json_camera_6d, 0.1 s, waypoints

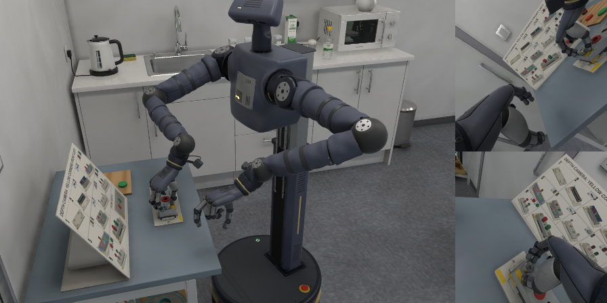R -213 185 1423, 2 88 48, -76 32 -56, 29, tips 15 24 124, 24 68 125, 6 68 125, -10 41 62, -22 40 56. L -46 215 1234, -23 95 23, 95 17 24, 66, tips 15 -6 125, 24 -87 125, 7 -87 125, -10 -40 66, -21 -39 59. Base. Camera 897, -2 -88 -48
{"right": {"position": [-0.213, 0.185, 1.423], "rotation": [0.647, 0.352, -0.676, -0.762, 0.322, -0.562], "gripper": 0.029, "thumb": [0.015, 0.024, 0.124], "index": [0.024, 0.068, 0.125], "middle": [0.006, 0.068, 0.125], "ring": [-0.010, 0.041, 0.062], "little": [-0.022, 0.040, 0.056]}, "left": {"position": [-0.046, 0.215, 1.234], "rotation": [-0.190, -0.271, 0.944, 0.954, 0.174, 0.243], "gripper": 0.066, "thumb": [0.015, -0.006, 0.125], "index": [0.024, -0.087, 0.125], "middle": [0.007, -0.087, 0.125], "ring": [-0.010, -0.040, 0.066], "little": [-0.021, -0.039, 0.059]}, "base": [0.000, 0.000, 0.000]}

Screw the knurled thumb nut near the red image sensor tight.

{"right": {"position": [-0.212, 0.185, 1.424], "rotation": [0.832, 0.250, -0.495, -0.554, 0.406, -0.727], "gripper": 0.027, "thumb": [0.015, 0.027, 0.124], "index": [0.024, 0.068, 0.125], "middle": [0.006, 0.067, 0.125], "ring": [-0.010, 0.040, 0.066], "little": [-0.022, 0.040, 0.059]}, "left": {"position": [-0.046, 0.215, 1.234], "rotation": [-0.191, -0.271, 0.943, 0.954, 0.173, 0.243], "gripper": 0.066, "thumb": [0.015, -0.006, 0.125], "index": [0.024, -0.086, 0.125], "middle": [0.007, -0.087, 0.125], "ring": [-0.010, -0.040, 0.066], "little": [-0.021, -0.039, 0.059]}, "base": [0.000, 0.000, 0.000]}
